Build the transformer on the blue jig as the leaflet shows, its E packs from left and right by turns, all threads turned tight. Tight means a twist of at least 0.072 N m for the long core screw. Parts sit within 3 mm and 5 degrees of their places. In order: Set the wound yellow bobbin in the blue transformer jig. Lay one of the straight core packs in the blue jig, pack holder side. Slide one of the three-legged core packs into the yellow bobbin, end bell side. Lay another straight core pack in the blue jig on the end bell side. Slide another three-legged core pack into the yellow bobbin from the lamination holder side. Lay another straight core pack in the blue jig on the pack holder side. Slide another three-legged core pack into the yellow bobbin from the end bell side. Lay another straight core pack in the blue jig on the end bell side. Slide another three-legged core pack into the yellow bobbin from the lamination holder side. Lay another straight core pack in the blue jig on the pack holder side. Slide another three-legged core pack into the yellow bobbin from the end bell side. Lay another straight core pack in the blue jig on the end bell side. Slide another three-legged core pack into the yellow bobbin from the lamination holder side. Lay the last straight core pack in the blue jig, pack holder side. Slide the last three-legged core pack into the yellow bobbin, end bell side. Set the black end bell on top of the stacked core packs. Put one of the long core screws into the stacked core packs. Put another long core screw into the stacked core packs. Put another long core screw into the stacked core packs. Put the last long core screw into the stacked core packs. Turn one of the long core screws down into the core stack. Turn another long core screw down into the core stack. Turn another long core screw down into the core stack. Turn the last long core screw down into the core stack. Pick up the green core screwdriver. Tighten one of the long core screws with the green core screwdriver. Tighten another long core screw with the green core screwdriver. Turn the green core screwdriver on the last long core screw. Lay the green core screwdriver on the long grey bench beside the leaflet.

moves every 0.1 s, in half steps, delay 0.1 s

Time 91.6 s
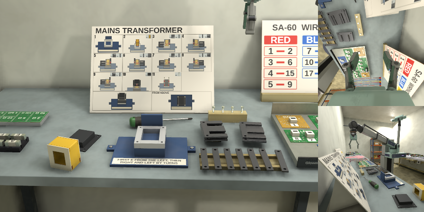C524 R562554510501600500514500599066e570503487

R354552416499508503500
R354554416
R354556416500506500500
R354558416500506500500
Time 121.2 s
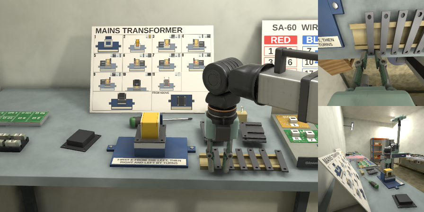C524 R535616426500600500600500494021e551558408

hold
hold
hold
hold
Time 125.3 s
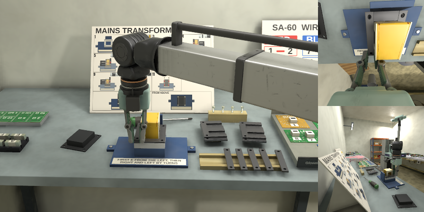C524 R485605445500600500600500494024e503548428

hold
hold
hold
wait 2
R500480500
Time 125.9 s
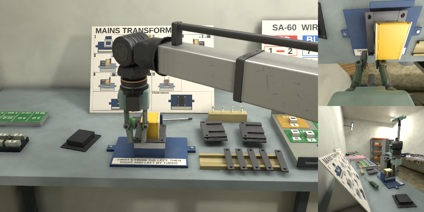C524 R485605445500600500600500494021e503548428

R500458500500502500514
R509424500500506500500
R519404501500514500500
R541414505500526500500
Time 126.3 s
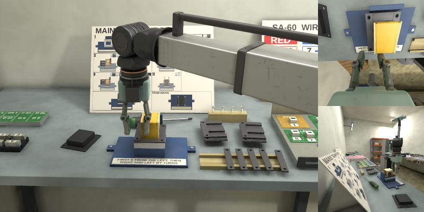C524 R486595445500600500600500491035e504540428

R564440508500542500500
R588472515500560500500
R608494523500576500500
R621516534500586500500
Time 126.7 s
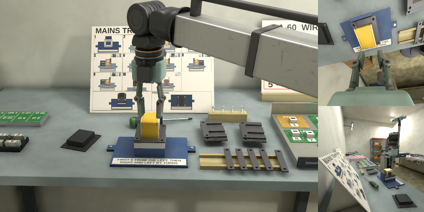C524 R496588446500600500595500468035e512533429

R626534547500594500500
R624552560500598500500
R620564569500600500500
R611572578500598500500
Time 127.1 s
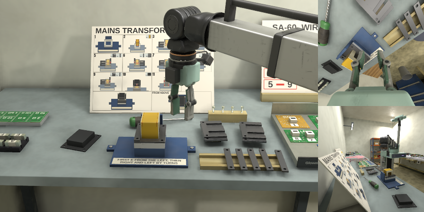C524 R519595456499600500559500419035e535540436

R602576581499592498500
R584568577499580498500
R565558569501566497500
R545542553502546499500
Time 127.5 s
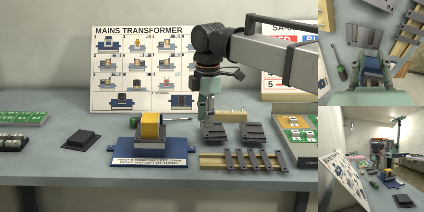C524 R534607468500600499515499401035e547550448

R531530536502530499500
R515516519500516500500
R508506510500508500500
hold
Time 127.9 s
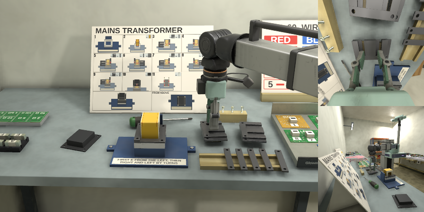C524 R538611473500600500502500400035e550553452

hold
hold
R500506500
R500512500
R500518500
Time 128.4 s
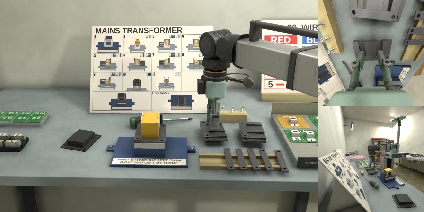C524 R538611473500600500501500400035e551554452

R500518500
hold
R499506498
hold
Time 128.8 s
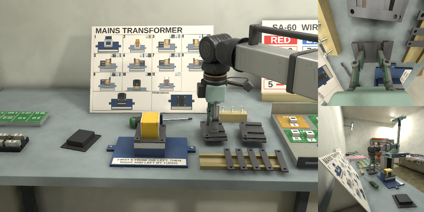C524 R538614473500600500501500400035e551556452

R500500500500500500465
R500500500
hold
hold
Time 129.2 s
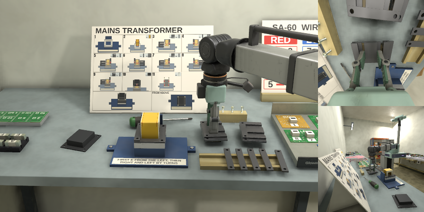C524 R538614473500600500501500400031e550556452

hold
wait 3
R499492498500494500500
R495482496500484500500
R489464492500464500500
